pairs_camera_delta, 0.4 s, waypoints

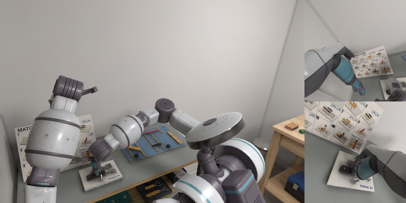R -306 386 1133, -5 92 40, -28 -40 88, 0, tips 21 49 153, 34 68 155, 9 65 153. L -381 70 896, -14 79 60, 70 51 -51, 119, tips 22 14 152, 30 -130 154, 6 -130 154. Base. Camera 884, 3 -92 -40

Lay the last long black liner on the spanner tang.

R: position x=+1 y=+11 z=+5 rotation rx=+0.0 ry=-0.9 rz=-0.4 thumb thumb_x=+2 thumb_y=+5 thumb_z=-2 index index_x=-1 index_y=-5 index_z=-2 middle middle_x=+0 middle_y=+0 middle_z=+0 | L: position x=+0 y=+0 z=+0 | base forward=+0 left=+0 turn_left=+0.0
